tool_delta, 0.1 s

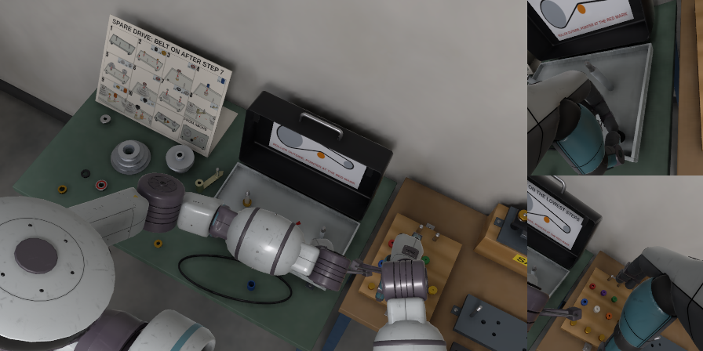R 372 1421 554, 0 100 -1, 48 0 88, 119, tips 21 -14 152, 30 130 154, 6 130 155. L 236 1683 642, 2 99 -16, 14 -16 -98, 0, tips 24 -47 133, 28 -66 136, 9 -54 93. Base. Camera 2537, 4 87 49, 100 -5 0

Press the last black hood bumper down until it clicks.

R500500500t500500500 L500500501t500496500i500501500m499500500 B500500500
